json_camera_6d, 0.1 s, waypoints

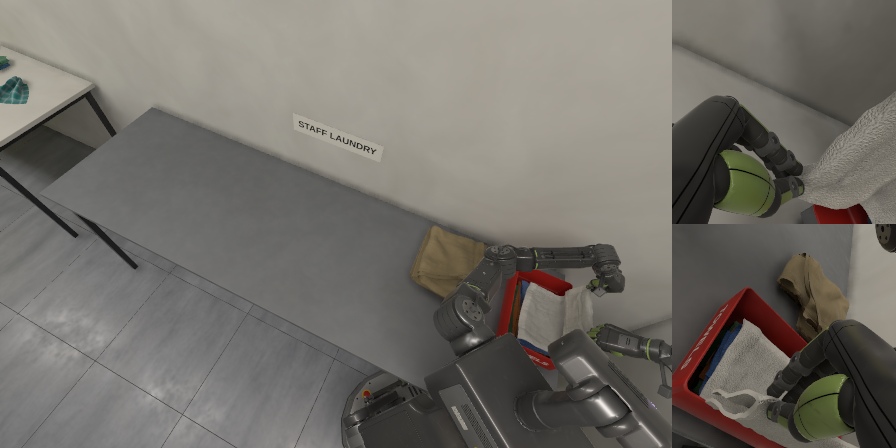R 809 384 1020, 2 38 92, -88 -44 20, 0, tips 13 36 125, 20 51 125, 1 51 127, -12 47 122, -27 49 110. L 903 225 1129, 3 37 93, -91 -37 18, 0, tips 15 -35 125, 21 -49 125, 7 -49 126, -12 -47 122, -28 -49 110. Base. Camera 1215, 7 -55 -83
{"right": {"position": [0.809, 0.384, 1.020], "rotation": [-0.480, 0.815, -0.325, -0.877, -0.437, 0.200], "gripper": 0.000, "thumb": [0.013, 0.036, 0.125], "index": [0.020, 0.051, 0.125], "middle": [0.001, 0.051, 0.127], "ring": [-0.012, 0.047, 0.122], "little": [-0.027, 0.049, 0.110]}, "left": {"position": [0.903, 0.225, 1.129], "rotation": [-0.409, 0.851, -0.330, -0.912, -0.369, 0.179], "gripper": 0.000, "thumb": [0.015, -0.035, 0.125], "index": [0.021, -0.049, 0.125], "middle": [0.007, -0.049, 0.126], "ring": [-0.012, -0.047, 0.122], "little": [-0.028, -0.049, 0.110]}, "base": [0.000, 0.000, 0.000]}

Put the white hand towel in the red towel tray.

{"right": {"position": [0.810, 0.388, 1.027], "rotation": [-0.487, 0.810, -0.327, -0.873, -0.441, 0.206], "gripper": 0.000, "thumb": [0.019, 0.071, 0.108], "index": [0.019, 0.034, 0.117], "middle": [0.005, 0.038, 0.120], "ring": [-0.012, 0.047, 0.122], "little": [-0.027, 0.049, 0.110]}, "left": {"position": [0.904, 0.229, 1.136], "rotation": [-0.408, 0.852, -0.329, -0.912, -0.367, 0.183], "gripper": 0.000, "thumb": [0.020, -0.072, 0.108], "index": [0.019, -0.031, 0.117], "middle": [0.005, -0.040, 0.121], "ring": [-0.012, -0.047, 0.122], "little": [-0.028, -0.048, 0.110]}, "base": [0.000, 0.000, 0.000]}
